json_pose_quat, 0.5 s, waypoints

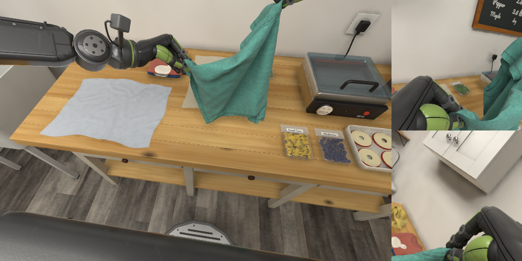R 534 -102 1272, 40 40 -82, 58 58 57, 0, tips 15 41 125, 22 52 126, 8 52 126, -12 47 121, -28 49 109. L 505 86 1114, -1 -79 -62, -97 15 -17, 0, tips 13 -45 125, 22 -50 126, 4 -50 127, -13 -47 122, -27 -49 109. Base. Head 8 56. Camera 106 10 1426, 55 8 -83, 14 -99 0
{"right": {"position": [0.534, -0.102, 1.272], "rotation": [0.115, 0.363, 0.883, 0.275], "gripper": 0.000, "thumb": [0.015, 0.041, 0.125], "index": [0.022, 0.052, 0.126], "middle": [0.008, 0.052, 0.126], "ring": [-0.012, 0.047, 0.121], "little": [-0.028, 0.049, 0.109]}, "left": {"position": [0.505, 0.086, 1.114], "rotation": [0.277, 0.556, -0.707, 0.339], "gripper": 0.000, "thumb": [0.013, -0.045, 0.125], "index": [0.022, -0.050, 0.126], "middle": [0.004, -0.050, 0.127], "ring": [-0.013, -0.047, 0.122], "little": [-0.027, -0.049, 0.109]}, "base": [0.000, 0.000, 0.000], "head": [0.141, 0.977]}

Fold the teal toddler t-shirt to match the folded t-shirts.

{"right": {"position": [0.534, -0.104, 1.273], "thumb": [0.022, 0.086, 0.098], "index": [0.018, 0.026, 0.113], "middle": [0.005, 0.038, 0.119], "ring": [-0.012, 0.048, 0.122]}, "left": {"position": [0.503, 0.085, 1.114], "rotation": [0.276, 0.555, -0.707, 0.339], "gripper": 0.001, "thumb": [0.021, -0.091, 0.097], "index": [0.018, -0.025, 0.111], "middle": [0.005, -0.034, 0.117], "ring": [-0.012, -0.048, 0.122]}, "head": [0.139, 0.976]}
